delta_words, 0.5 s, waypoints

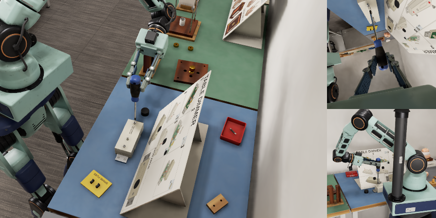R -33 672 684, -27 31 -91, 96 1 -28, 32. Base. Camera 1750, 6 76 65, 100 -7 0

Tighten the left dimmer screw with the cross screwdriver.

R left 2 down 10 away 1 tipaway 0 close 32 B500500500
